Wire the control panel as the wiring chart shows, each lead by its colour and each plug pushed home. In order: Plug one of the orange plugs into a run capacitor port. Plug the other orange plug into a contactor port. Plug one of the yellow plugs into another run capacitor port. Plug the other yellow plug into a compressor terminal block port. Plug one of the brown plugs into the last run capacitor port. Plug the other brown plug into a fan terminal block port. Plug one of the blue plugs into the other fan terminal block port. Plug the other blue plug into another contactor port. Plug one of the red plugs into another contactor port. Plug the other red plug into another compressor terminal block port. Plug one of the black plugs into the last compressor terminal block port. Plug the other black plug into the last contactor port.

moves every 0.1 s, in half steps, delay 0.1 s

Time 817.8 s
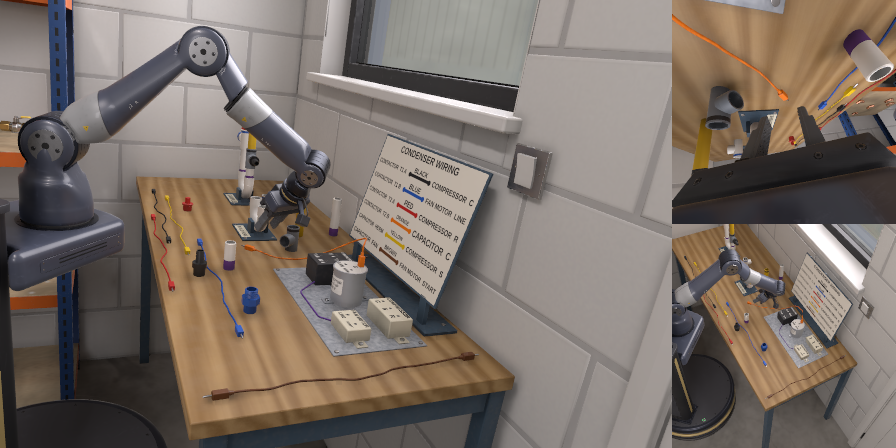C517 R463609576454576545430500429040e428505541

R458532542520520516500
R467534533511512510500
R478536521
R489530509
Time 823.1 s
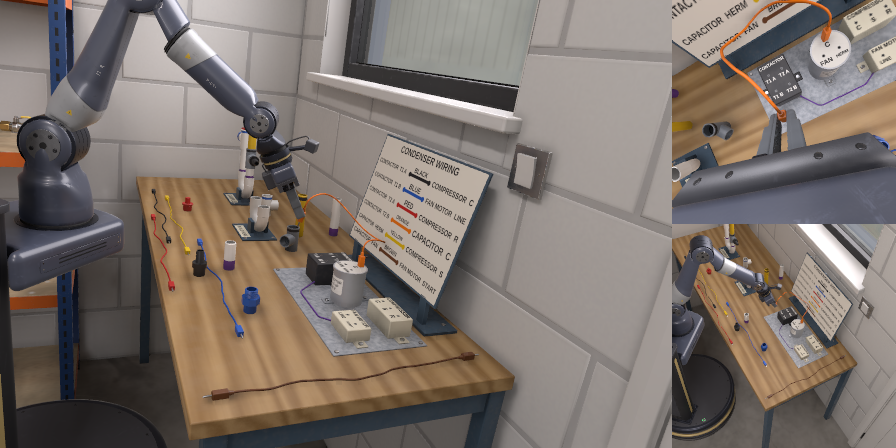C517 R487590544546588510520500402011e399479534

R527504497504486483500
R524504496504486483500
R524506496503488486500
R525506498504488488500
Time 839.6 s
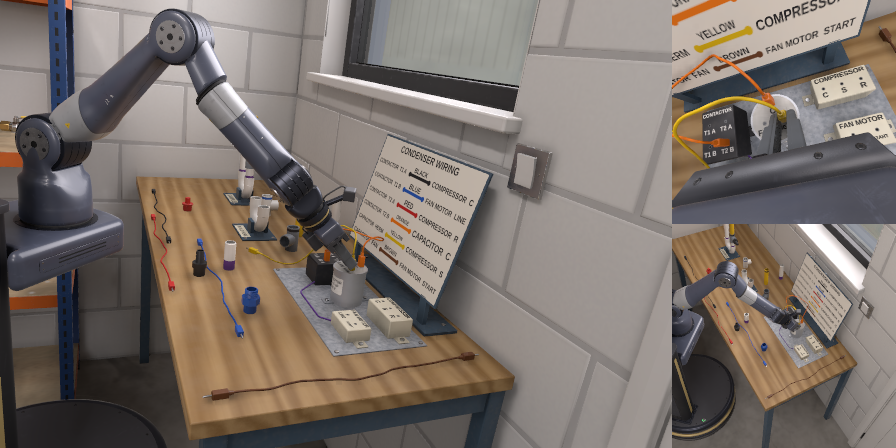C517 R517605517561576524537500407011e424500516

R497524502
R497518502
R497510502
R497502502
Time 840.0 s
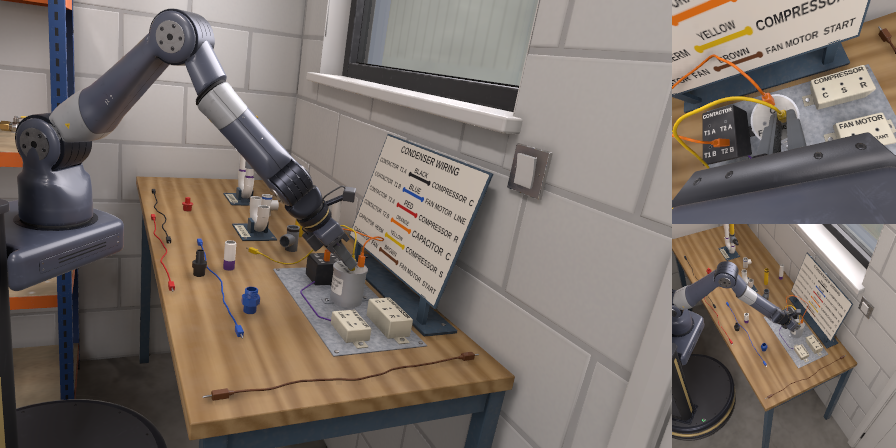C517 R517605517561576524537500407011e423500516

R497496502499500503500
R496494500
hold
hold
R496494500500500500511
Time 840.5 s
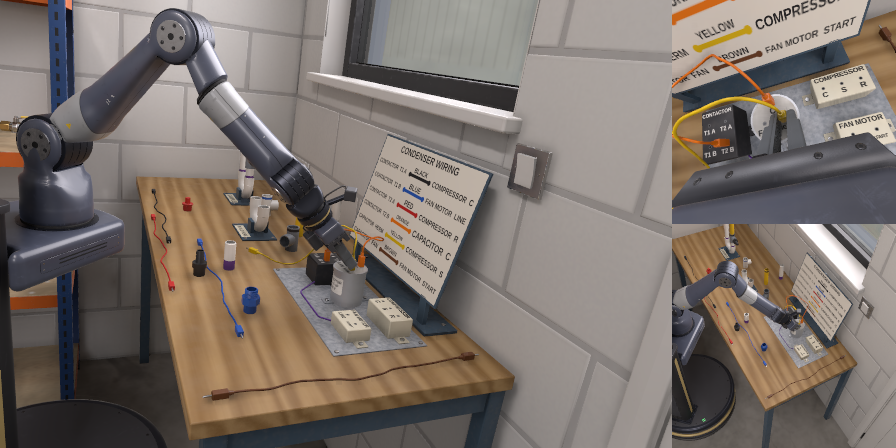C517 R517605517560576524537500407011e423500516

hold
hold
hold
R497494499
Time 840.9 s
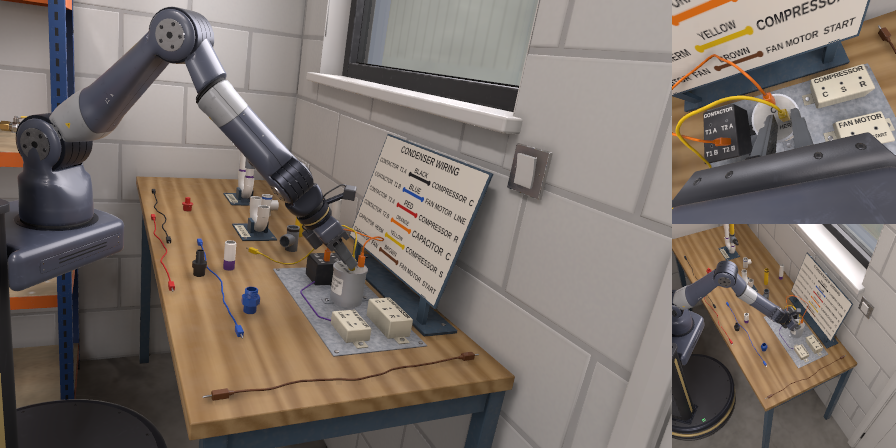C517 R516605517560576524537500407022e423499517

R491484497
R480474499
R469468501
R460468512
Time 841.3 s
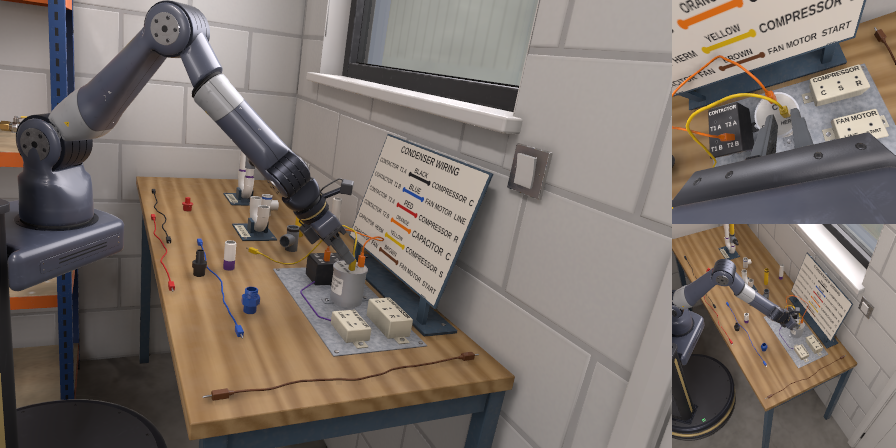C517 R513600517560576524537500407022e419495517

R454476525499502503500
R455486534498504508500
R461496535496508512500
R469500532495510515503
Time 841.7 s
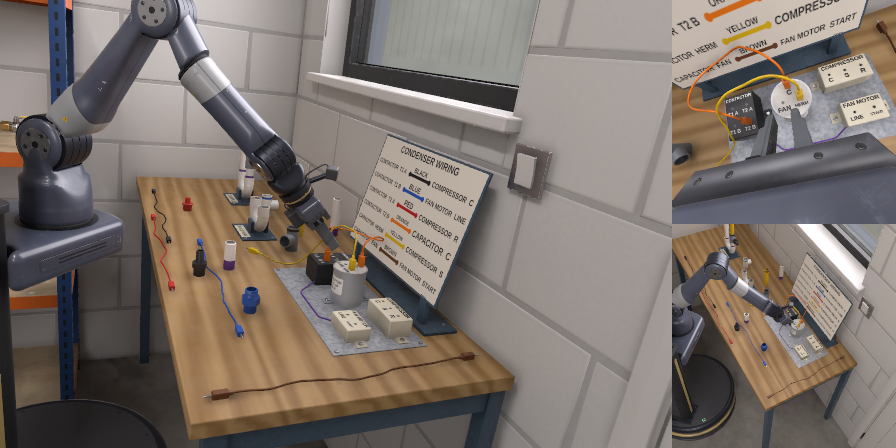C517 R504597523557580521534500406022e412488521

R476502525495510518500
R480502520495512518500
R479504523495512518500
R477506527494514520500
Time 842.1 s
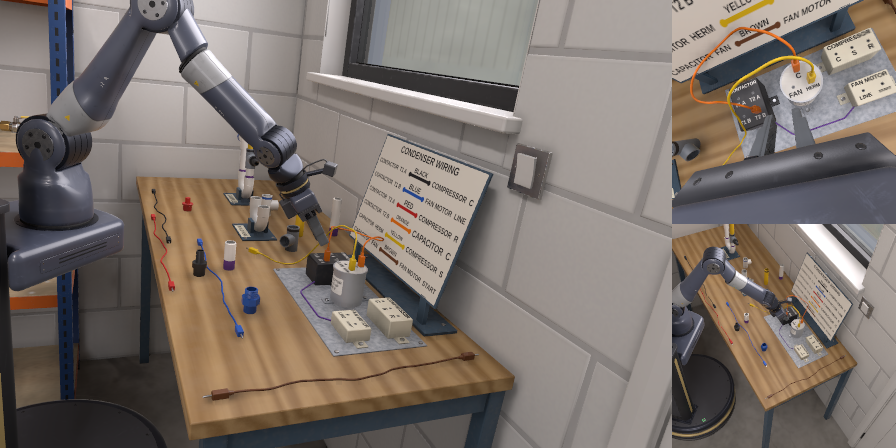C517 R499597528548587513526500403025e411487526

R476506530495516525500
R471508533495518529505
R464510540496522534500
R459514548496526538504
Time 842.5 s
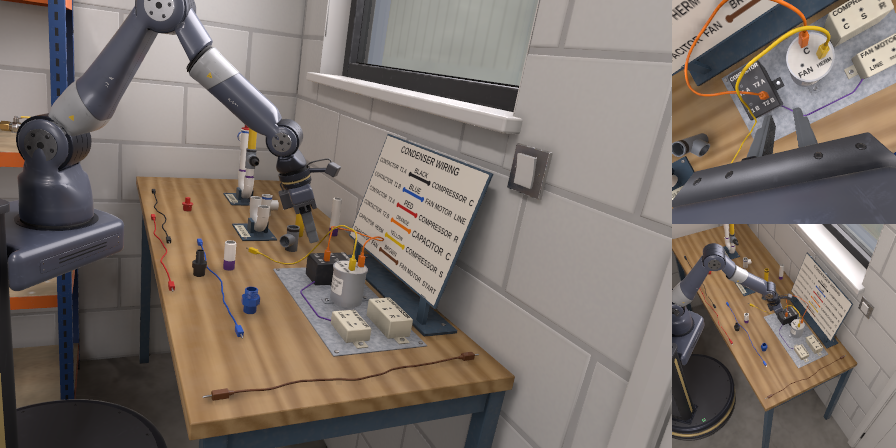C517 R493599536529596504513500401030e412487532

R457514552498530544500
R456514553499530546503
R454514554503528546500
R454514554505528544503
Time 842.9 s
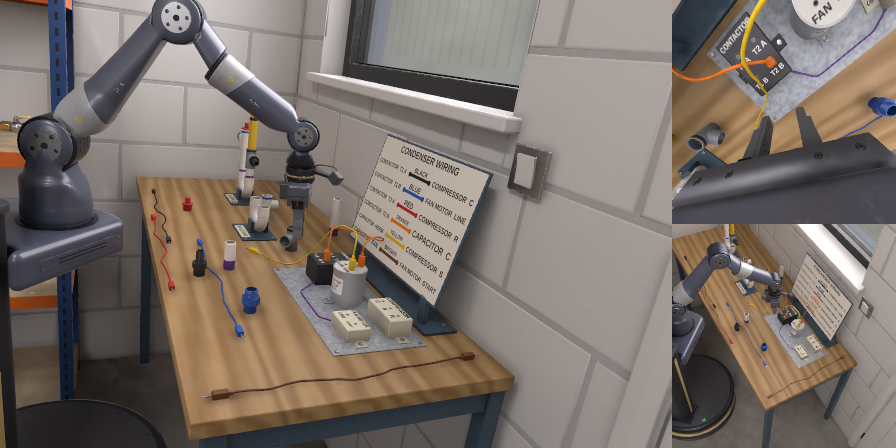C517 R485602545501600500494500400035e416491537

R455514555508530545500
R457514554511528546500
R454516554513528546500
R454516554517528544500
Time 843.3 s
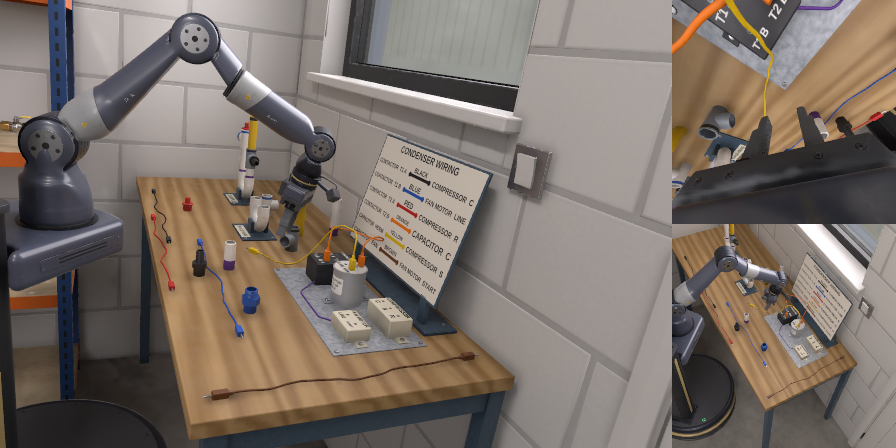C517 R475605557469595509473500404038e424499542

R454516554518528543500
R456516553519528540500
R454520554522530541500
R456524550520526535500
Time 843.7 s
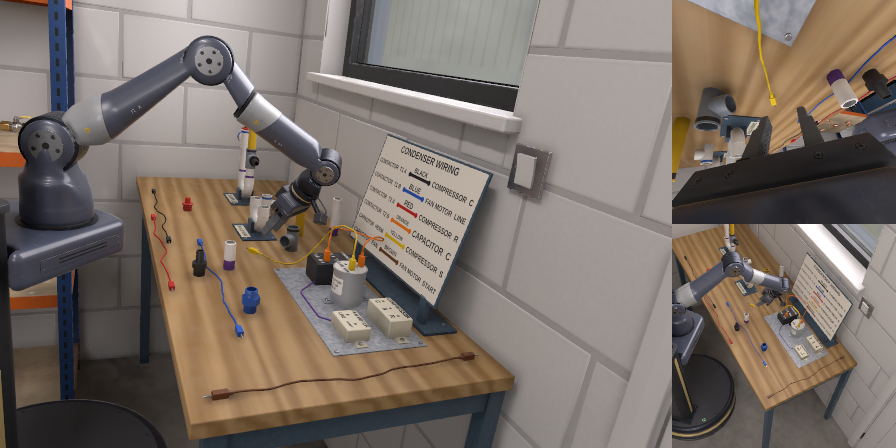C517 R466609569445578530453500412038e431509542

R458530546516518525500
R467534538511510514500
R479536523
R490532511501502502500
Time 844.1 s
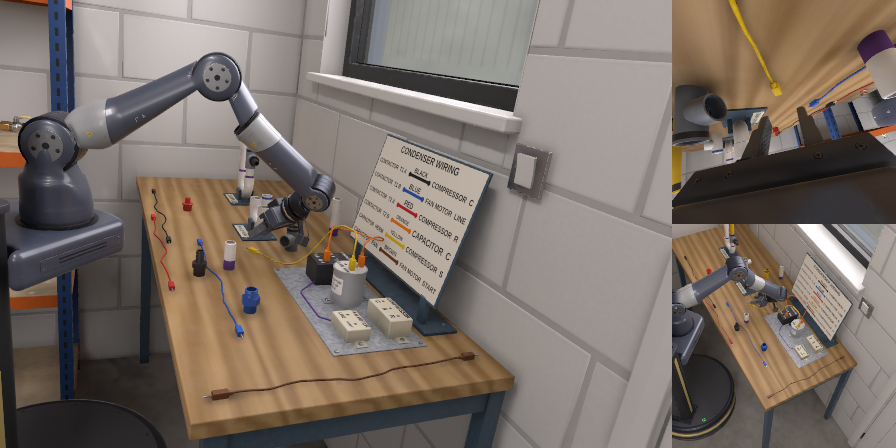C517 R458617579438564544442500418038e436518544

R496522505
R500512500
hold
hold
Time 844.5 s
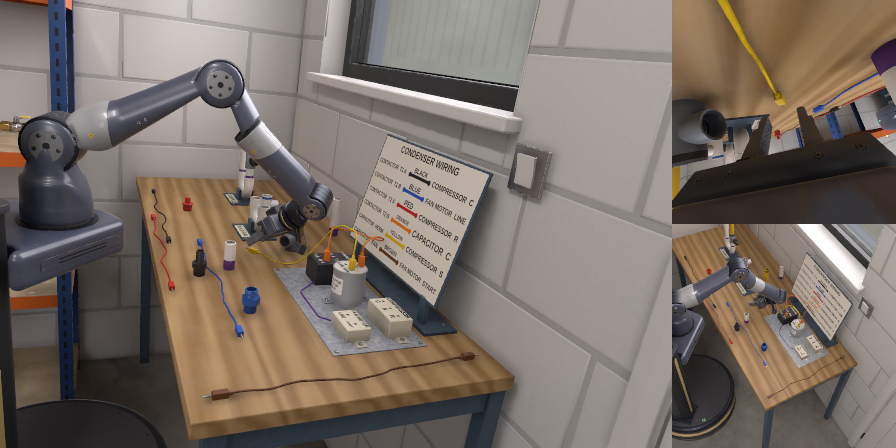C517 R458620579437564545442500419038e437520544

hold
R497506499500502500495
R498516501500502500485
R498526501500502500500
R498528501501502497494
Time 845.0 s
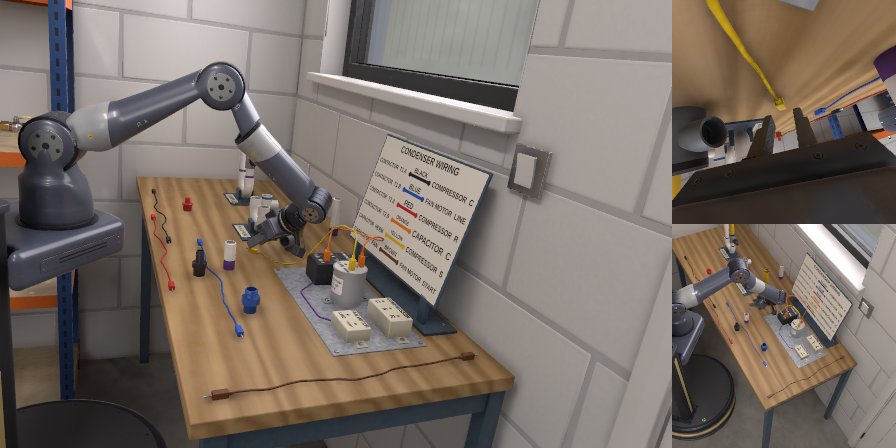C517 R458623579438564545441500419024e438521544

R498522501
R498512501500502500478
hold
R499500498
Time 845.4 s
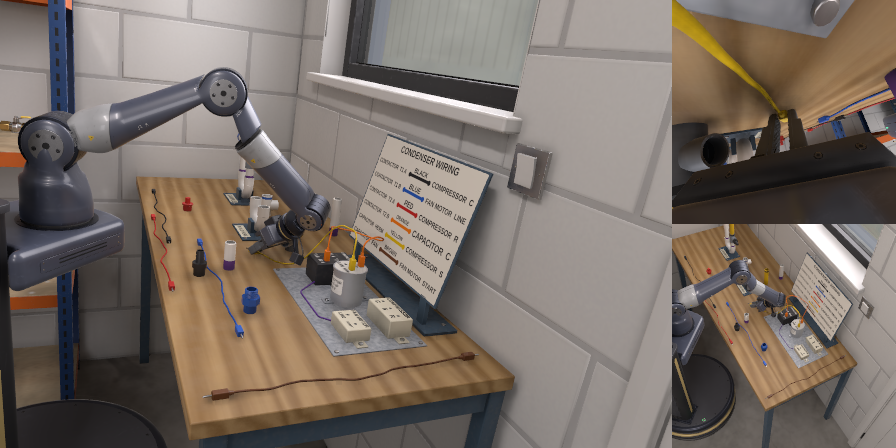C517 R457627579439564546440500420012e439524544

hold
R497498499
R497488499
R498474497
R501454487499498498500
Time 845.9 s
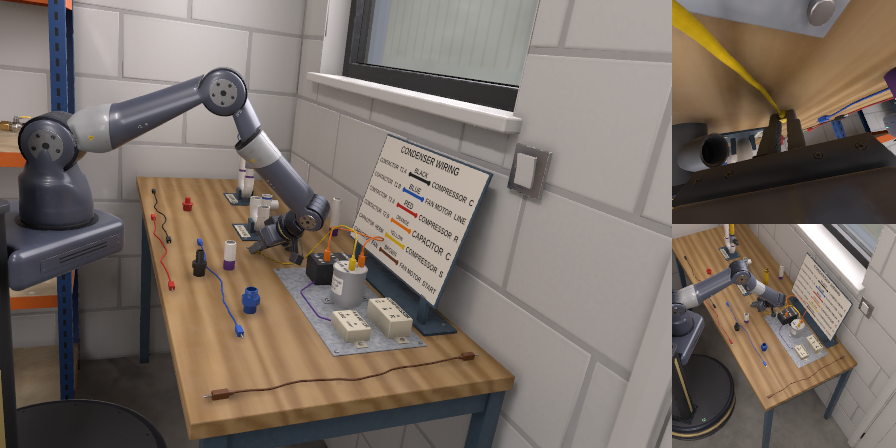C517 R457626579439564546440500420011e439523544

R503436475497496495500
R503418457492492488500
R504406443487486480500
R505404435483478473500
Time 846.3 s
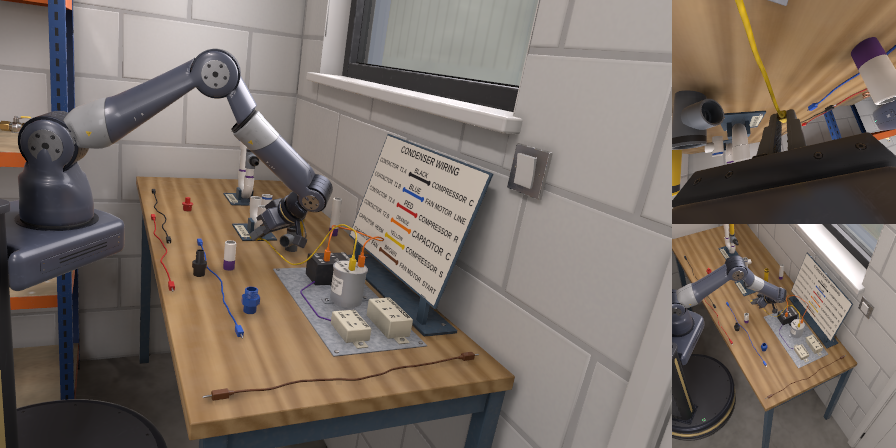C517 R458613574441568543442501418011e433513541

R506404432479474468500
R507406434480474465500
R507408434483474466500
R510422439485478469500
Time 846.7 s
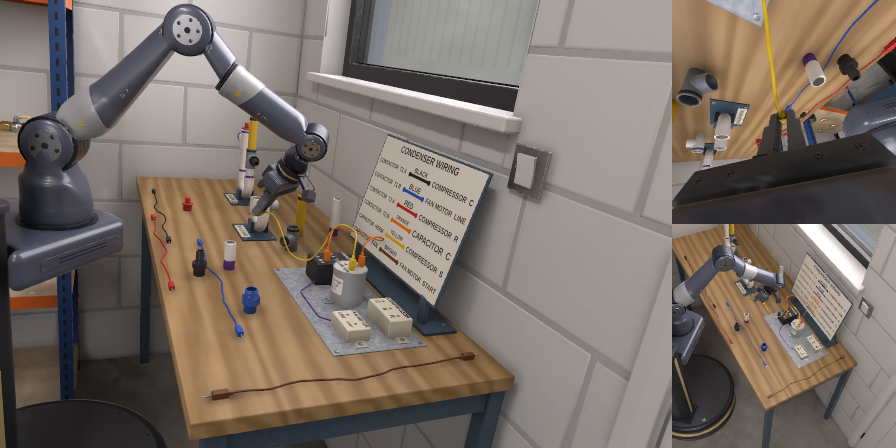C517 R460590558455587521459501409011e415490538

R515438445488482474500
R518450450492482477500
R523460451493484478500
R530470454493486478500
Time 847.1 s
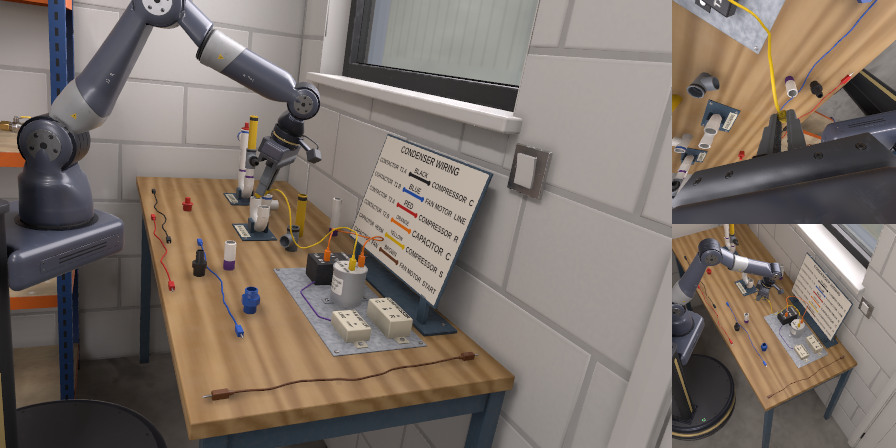C517 R463579548469595510471500404011e406483536

R536478453495486477500
R543488453495486477500
R551496453495484474500
R561508451496482472500
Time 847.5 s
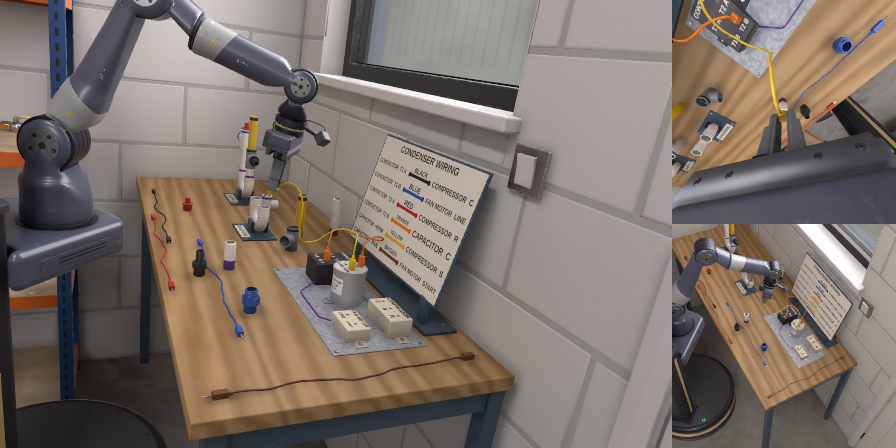C517 R471574537484599503482500402011e403481533

R572518449497480469500
R584528443496476464500
R592532440497474459500
R594532439501474457500
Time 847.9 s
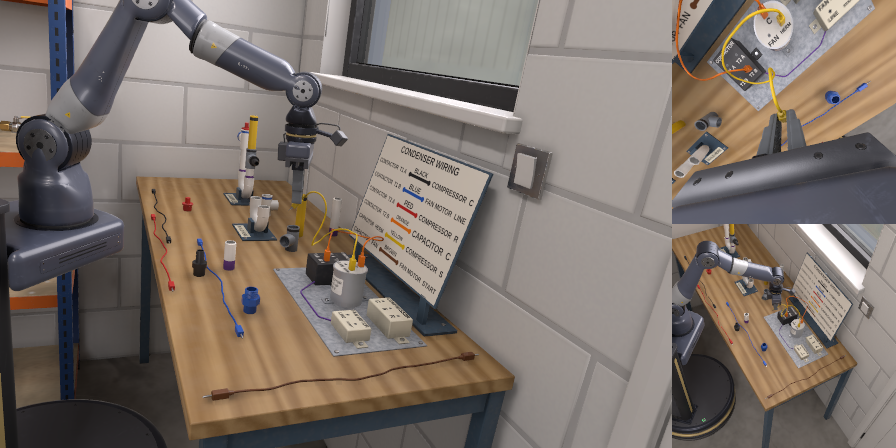C517 R486578526506600500497500400011e406483529

R593532437503474457500
R590530440505476461500
R584528446505478463500
R576526451506478465500
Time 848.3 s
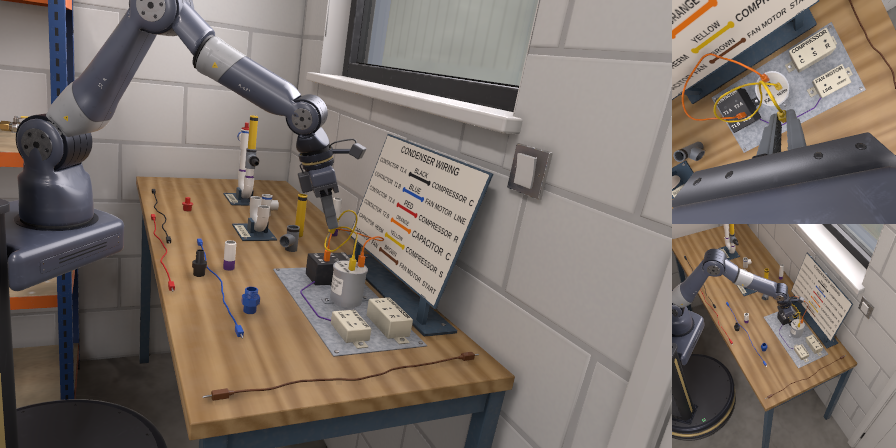C517 R509586511538592508519501402011e415491519

R570526454508480468500
R572528453508482471500
R572530456508484476500
R568534461507488481500
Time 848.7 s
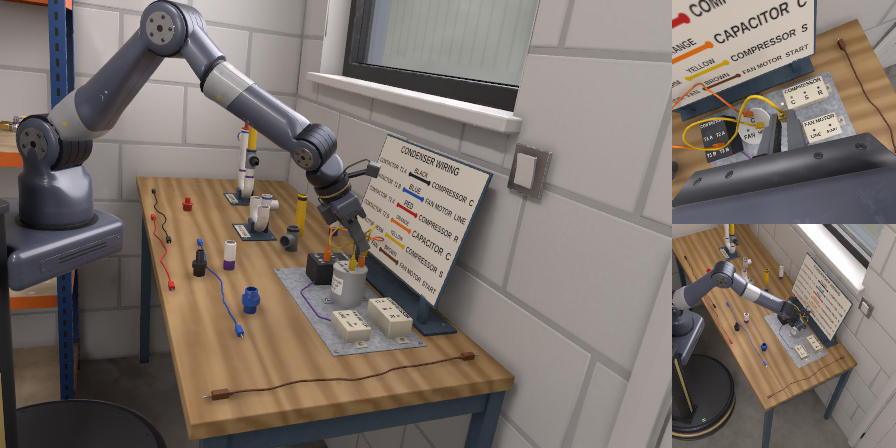C517 R523591502554583518531500405011e421498512

R558536472504494488500
R540540488
R524546501
R512542507
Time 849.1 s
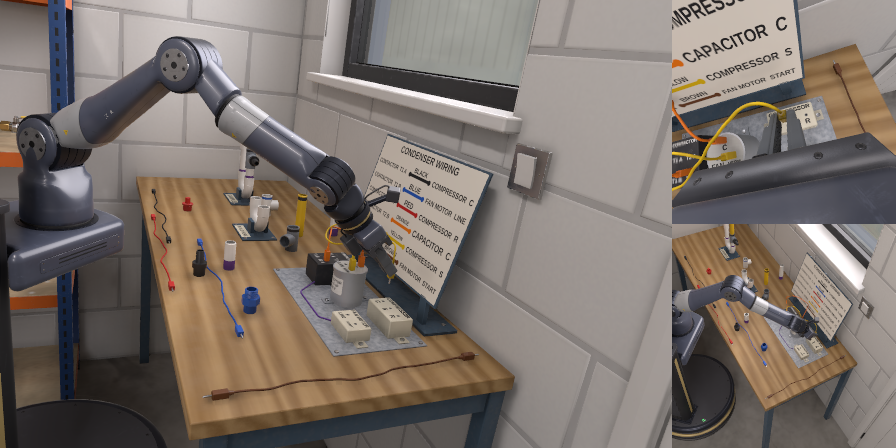C517 R535600496560577524537500407011e430513506

R505536504
R501524502
R498516501
hold
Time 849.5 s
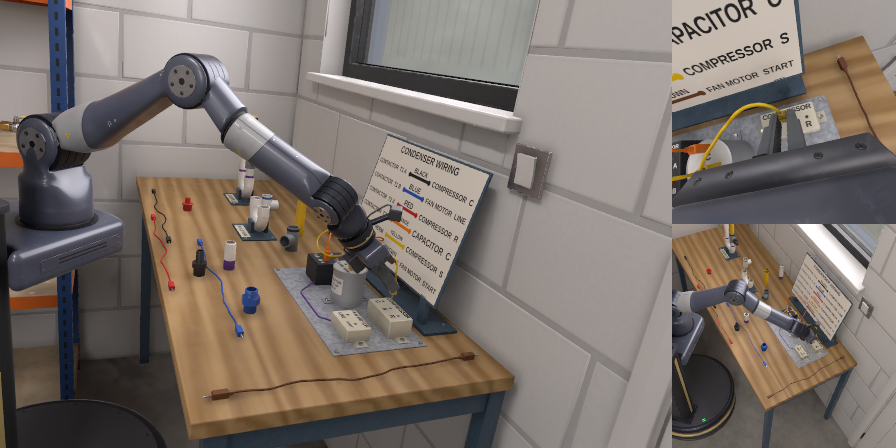C517 R537608496560577523537500407011e433518506

R498500501
hold
hold
R498504501
R498510501
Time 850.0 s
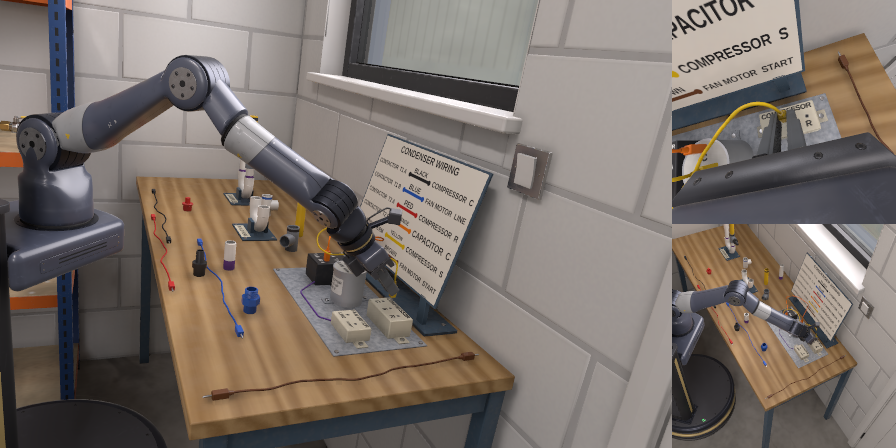C517 R537609496560577523537500407011e433519506

R498514501
R498516501500498500500
R498516501
R497512499
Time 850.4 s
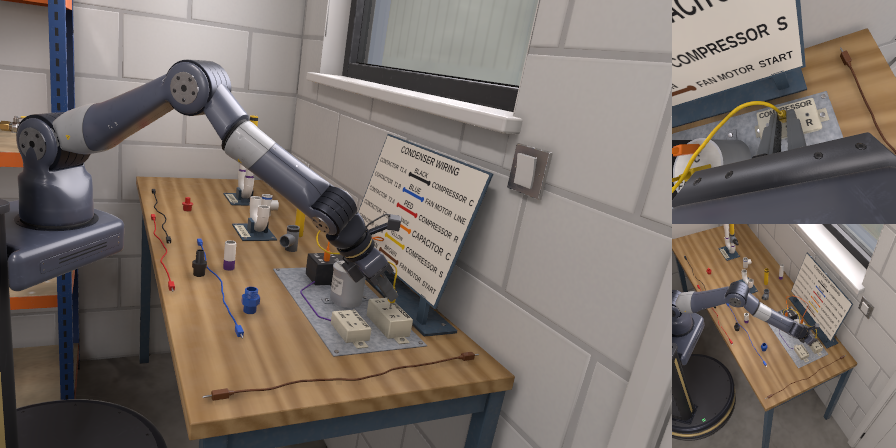C517 R537612496560577524537500407011e434521505

hold
hold
hold
R498506501
R498512501
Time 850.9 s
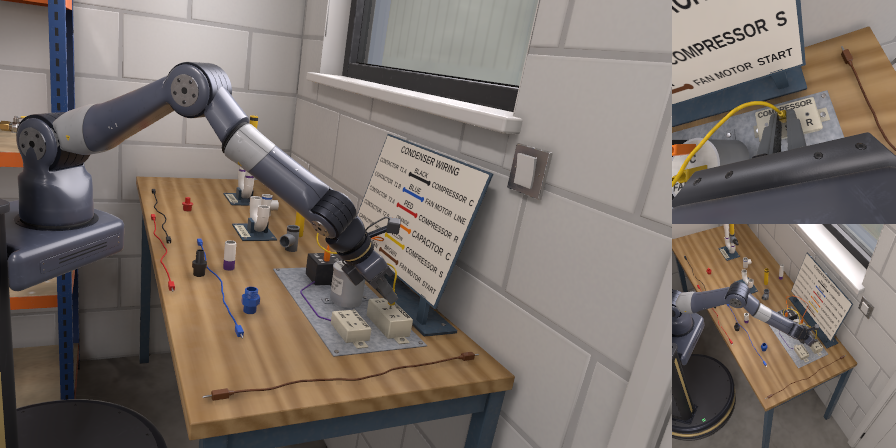C517 R537613496560576524538500407011e435522505

R498518501499500503500
R498524501498500504500
R498526501
R498522501
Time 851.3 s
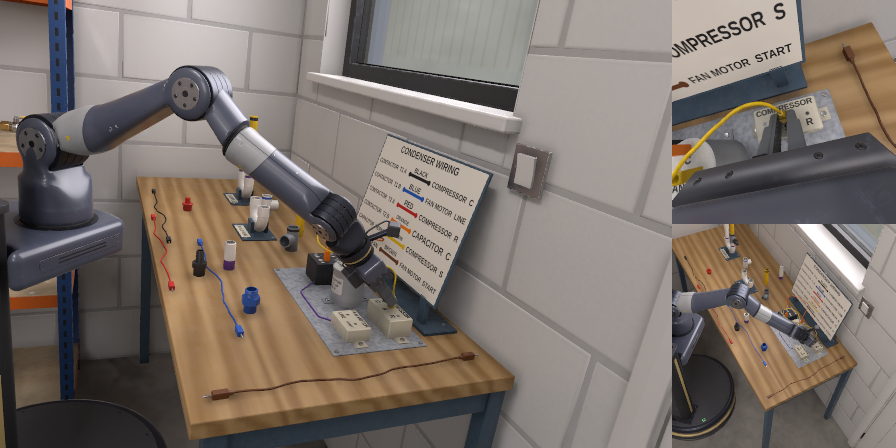C517 R537615496559577524538500407011e435523505

R498524501
R498522501
R498516501
R498508501
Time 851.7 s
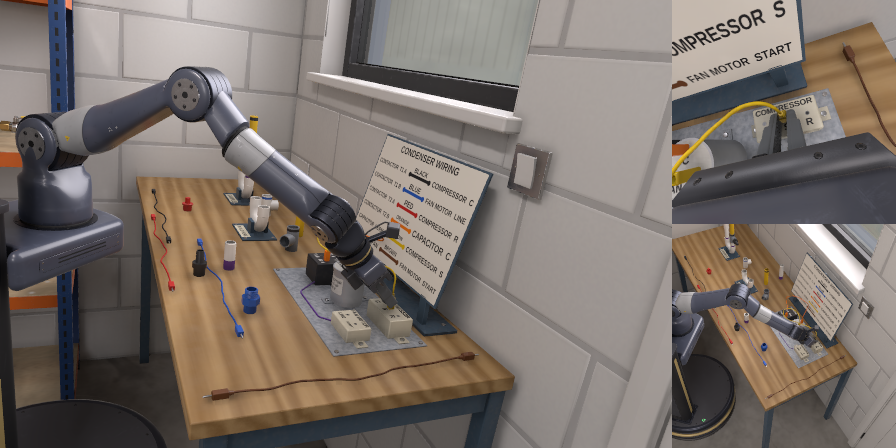C517 R537615496560576524538500407011e435523505

R498502501
R498494501
hold
hold
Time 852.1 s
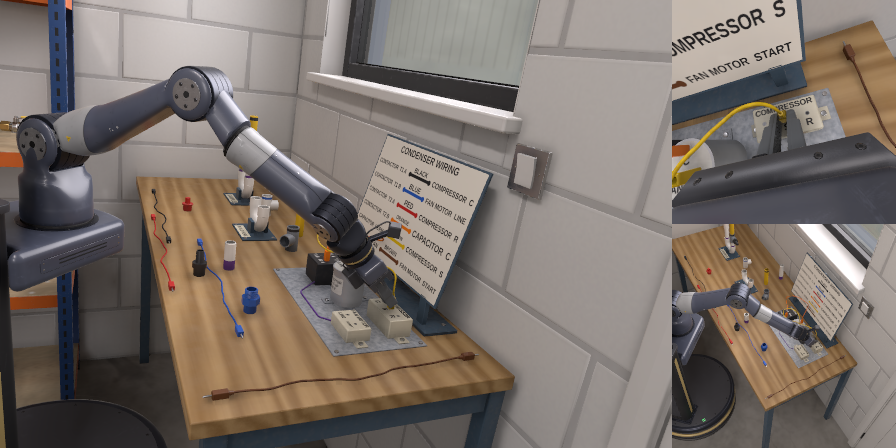C517 R537615496559578524538500407011e435523505

hold
R497494499500500500511
hold
hold
hold
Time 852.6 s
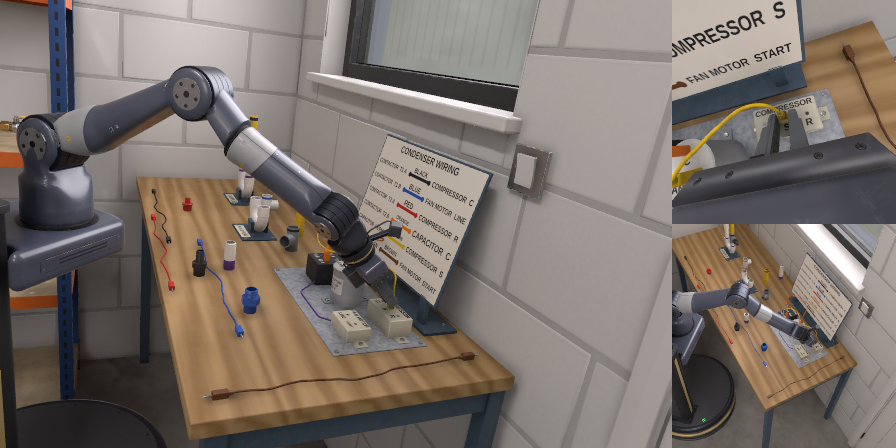C517 R537614496558578524538500407022e435523505

R496496500
R490486499
R481474493
R471464485
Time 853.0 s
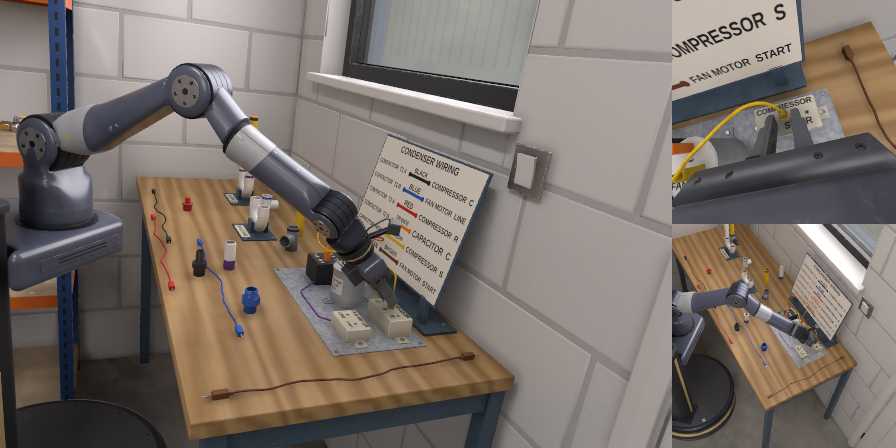C517 R536613496558578524538500407022e433519505

R459464474499500503500
R447468458499500506500
R440478448493496514504
R438486440487494528500
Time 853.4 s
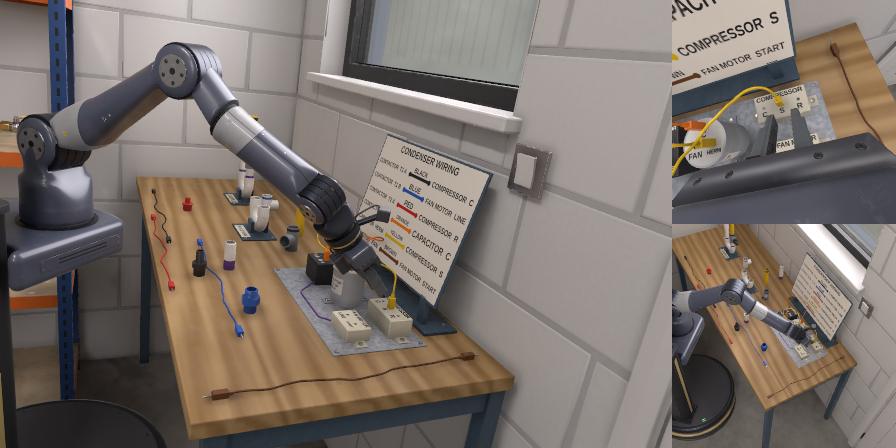C517 R526606489556580523538500407022e427511502

R435496437483492540503
R435502433479490545500
R434506431477490546503
R435506433477492546500
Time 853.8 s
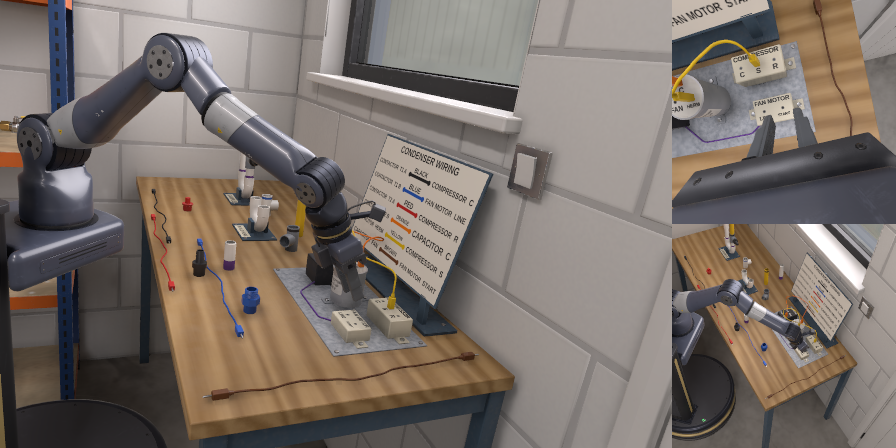C517 R514605477534593516544500410028e426511499

R434506431476492547504
R434506431473490546500
R434506431473490546503
R435504433472490545500
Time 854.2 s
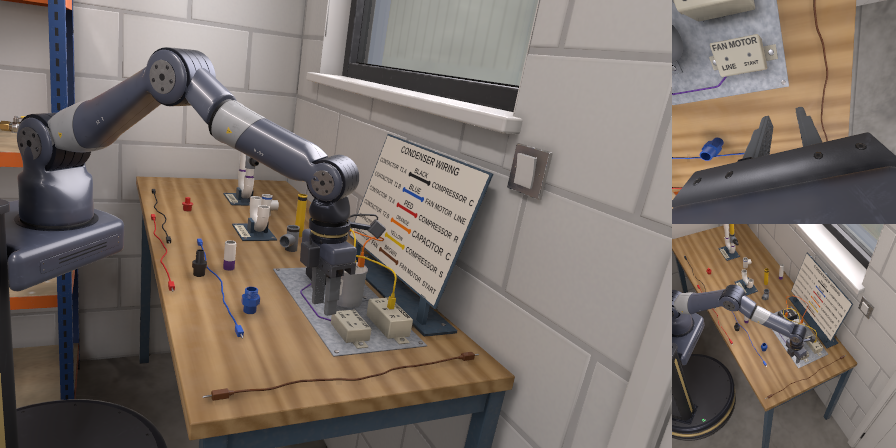C517 R501606462500600500550500413035e429517496

R435506433472490545500
R433506434471490543500
R433508434469490544500
R435508433468490542500
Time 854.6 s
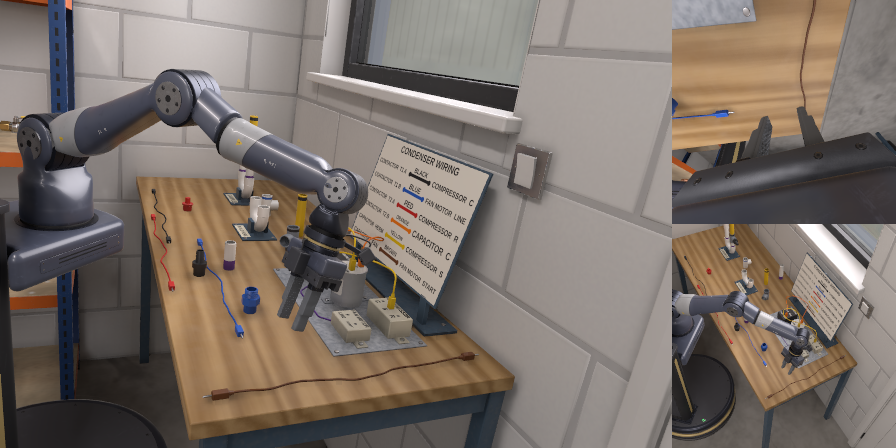C517 R485608445467591477557500418038e433527494

R436512434468490542500
R439514435470490538500
R443524442475492531500
R453530454483496518500
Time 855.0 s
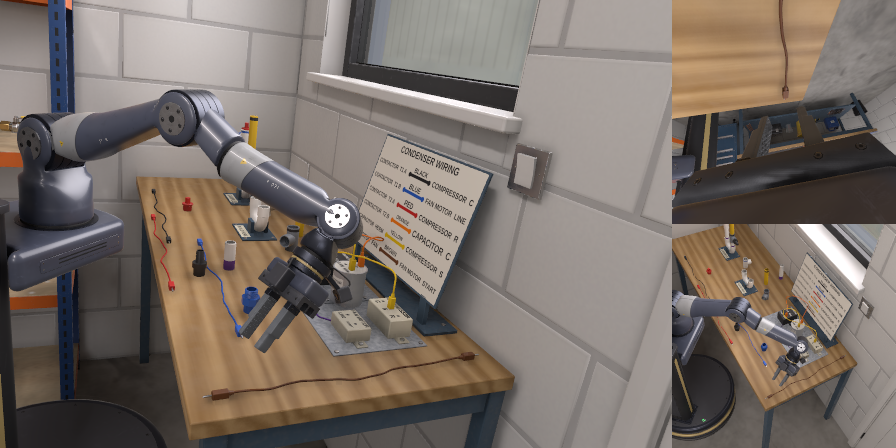C517 R473610432447573458562500422038e434534492

R468534469489498509500
R482536483
R492528491
R496520498
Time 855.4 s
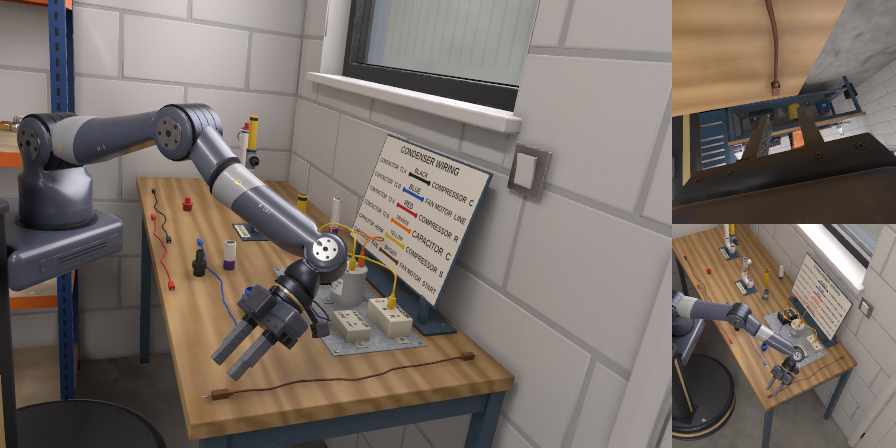C517 R466618424441564451564500423038e434540489

R498510501
hold
hold
hold
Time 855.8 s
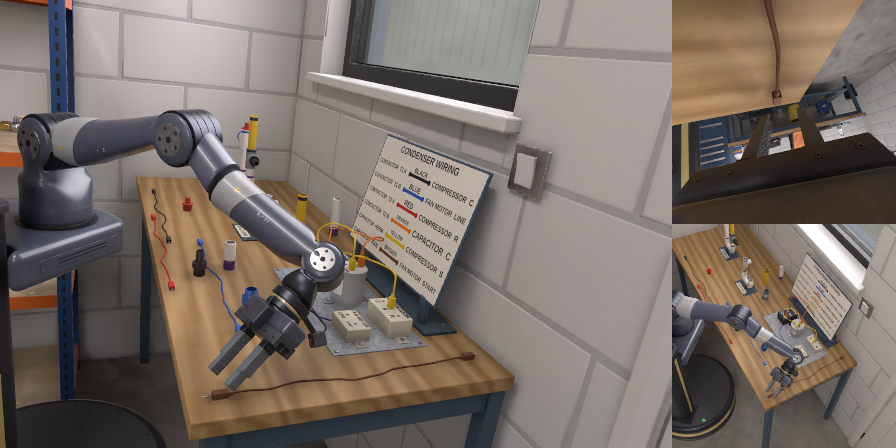C517 R465620424441564451564500423038e434541489

R499506503500500500497
R499514503500498500490
R498524504
R497528507
R499522506
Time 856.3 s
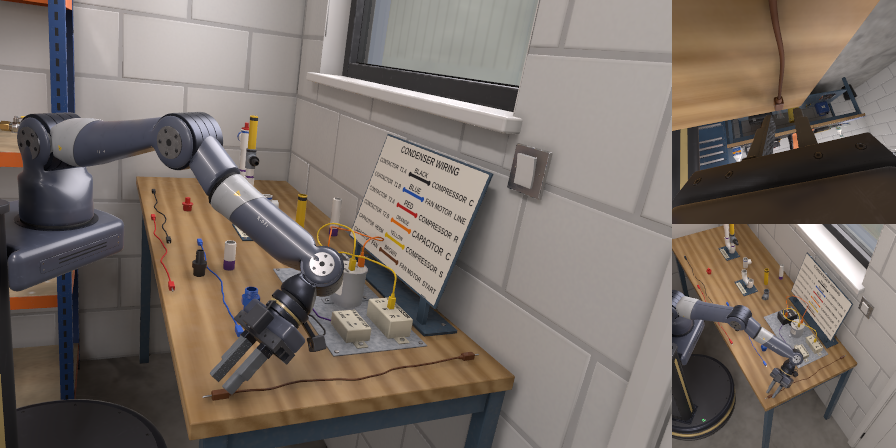C517 R465623424442564450565500424028e435543489

R499512503500498500472
R498506501
hold
hold
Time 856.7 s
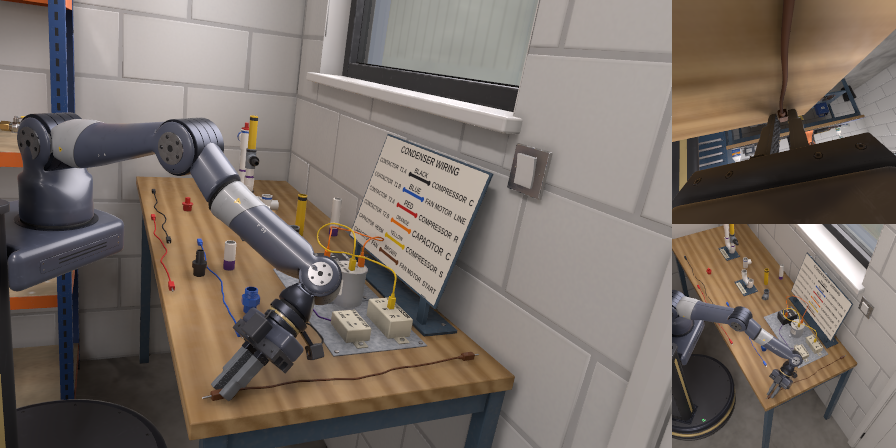C517 R465627425442564450565500424011e435545489

R498496501
R498486501
R497472499
R491450497502502499500
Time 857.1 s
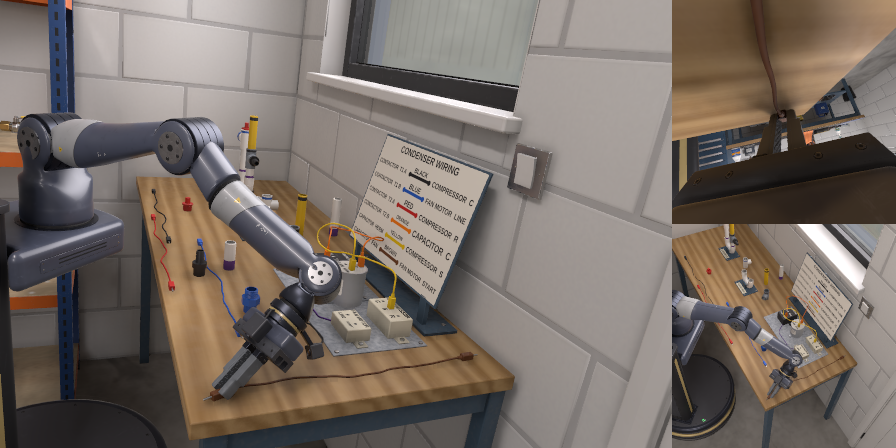C517 R465626425442564450565500424011e435544489

R480428491
R469410485504502495500
R461398480508502490500
R457394478512504485500
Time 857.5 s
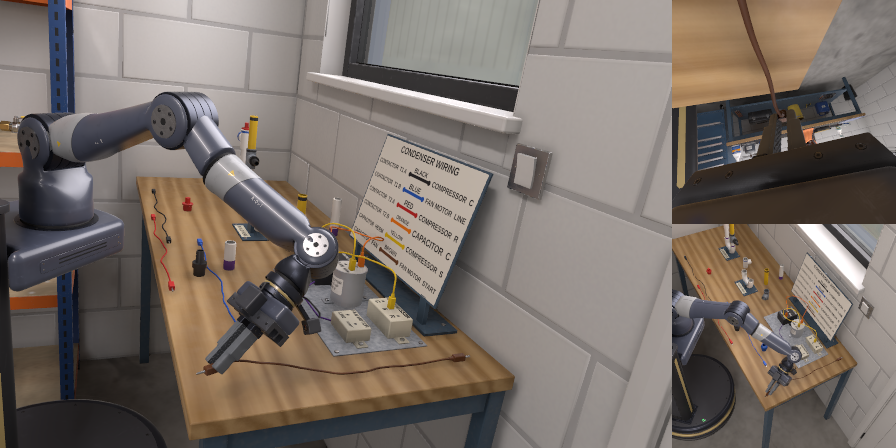C517 R462612423443566451565500424011e431531488

R456396476514504484500
R453396476515506483500
R453396476516506480500
R454396477516506480500
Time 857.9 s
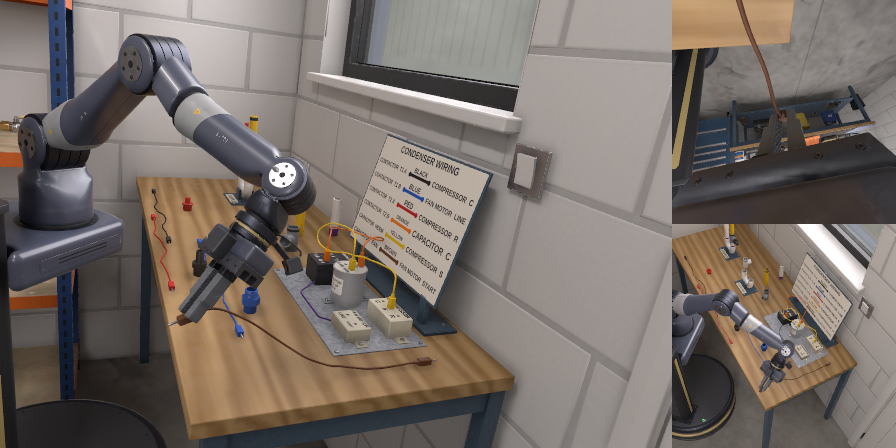C517 R452589417450577460562500422011e418510486

R454394477516506480500
R454396477515506479500
R455400479515504479500
R460408483512504482500
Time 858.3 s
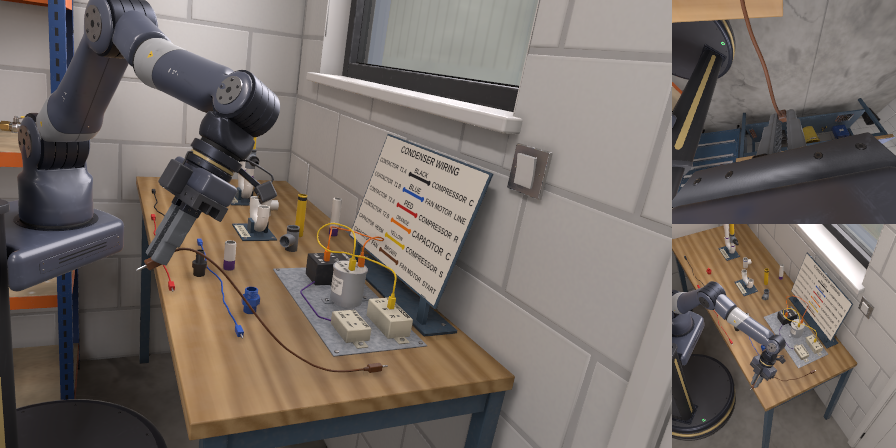C517 R443567412462588472559500419011e405497485

R468424492510504486500
R482440505510504489500
R492450517508502490500
R502468529506502491500
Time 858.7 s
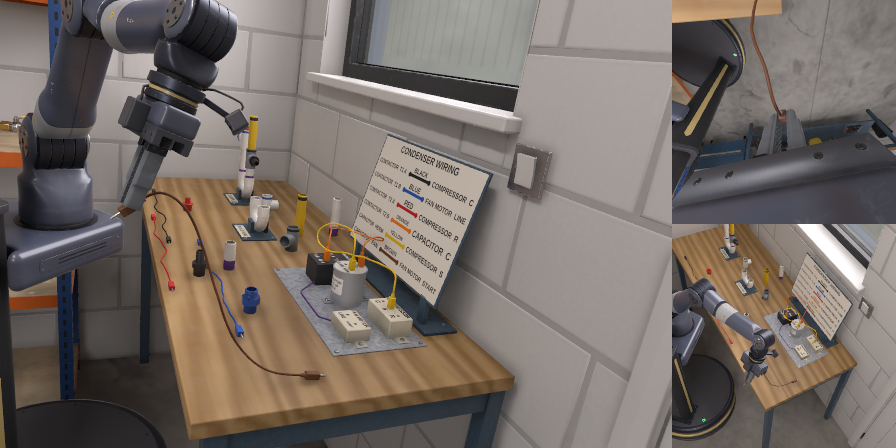C517 R436549410473595482556500417011e396491485

R512480540506502491500
R524498556507504488500
R535512568509504485500
R547524584511504481500
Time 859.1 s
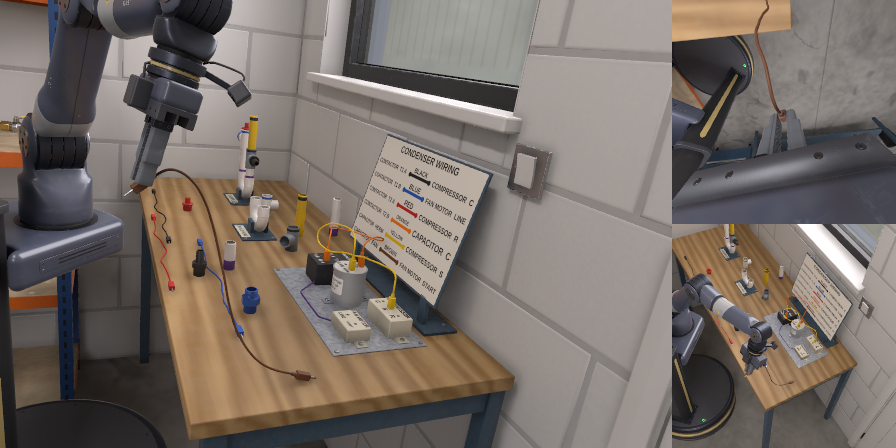C517 R439546417479597486555500416011e394488489

R555532593515504479500
R559538598515506476500
R558538601515506476500
R559538602515506476500
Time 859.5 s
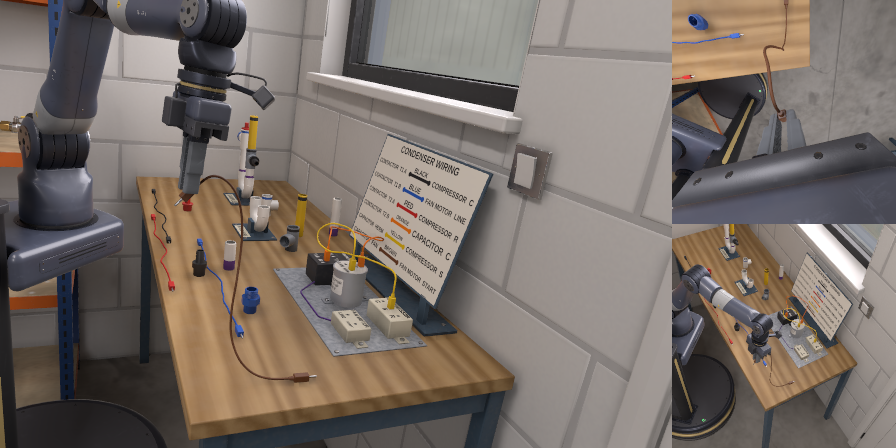C517 R452554439496600498551500414011e392482499

R559538598514506474500
R560538600514506474500
R561536601514504474500
R560536600513504475500
